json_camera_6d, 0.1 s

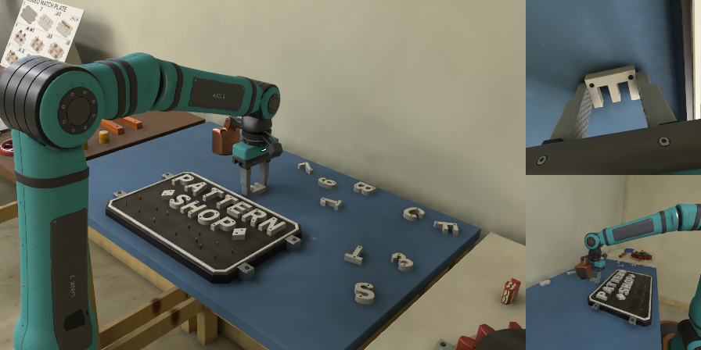R -20 29 1375, -4 89 44, -71 29 -64, 46. Camera 652, 4 -89 -44
{"arm": {"position": [-0.020, 0.029, 1.375], "rotation": [0.705, 0.340, -0.622, -0.708, 0.289, -0.645], "gripper": 0.046}}

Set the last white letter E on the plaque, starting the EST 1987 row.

{"arm": {"position": [-0.020, 0.017, 1.370], "rotation": [0.702, 0.341, -0.625, -0.711, 0.287, -0.642], "gripper": 0.037}}
